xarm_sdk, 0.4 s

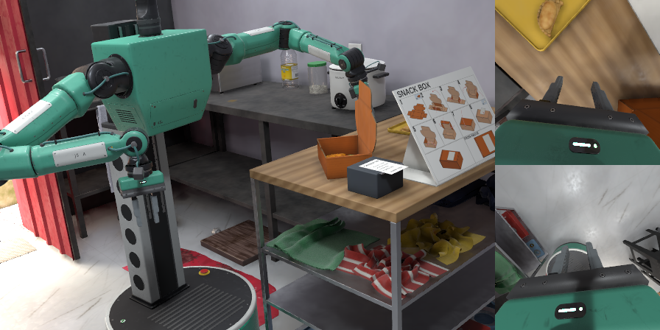R 383 -362 43, 10 -7 -99, -46 -89 2, 34. L 488 606 105, 27 16 -95, 51 -86 0, 57. Base. Camera 1541 -1185 629, -65 69 -32, 74 66 -10
right.set_servo_cartesian([382.9, -361.6, 43.0, 179.1, -7.0, -27.3])
right.set_gripper_position(264)
left.set_servo_cartesian([488.3, 606.0, 105.5, 179.9, -18.3, 31.0])
left.set_gripper_position(443)
base.move(0.0, 0.0, 0.0)

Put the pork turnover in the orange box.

right.set_servo_cartesian([383.0, -361.6, 42.9, 179.0, -7.0, -27.3])
left.set_servo_cartesian([531.0, 696.7, 91.5, 179.8, -16.9, 23.4])
base.move(0.0, 0.1, 0.0)
